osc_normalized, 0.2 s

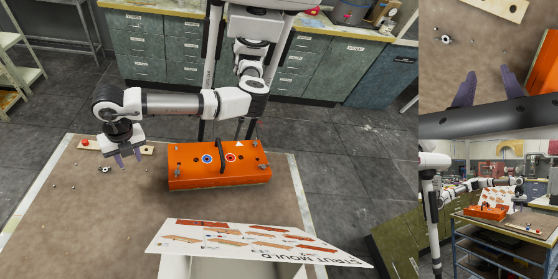R 710 -376 109, -1 0 -100, -53 85 1, 41. Base. Camera 1061 -173 649, -65 5 -76, -4 99 10

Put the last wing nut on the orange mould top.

[-0.036, -0.265, -0.097, 0.001, -0.010, 0.559, 0.25, 0.000, 0.000, 0.000]
